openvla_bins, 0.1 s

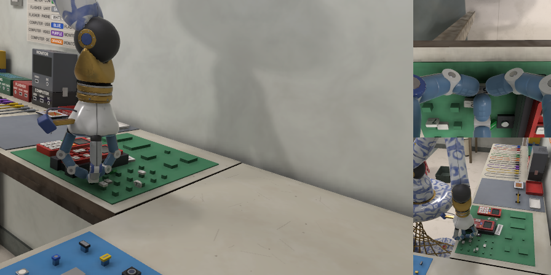R -217 77 635, -13 96 24, -43 -27 86, 9, tips 0 -12 133, 11 6 132, -11 6 133. Base. Camera 1122, 13 -96 -24

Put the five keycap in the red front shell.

127 123 129 128 128 128 0 128 128 128 128 128 128 128 128 128 128 128 128
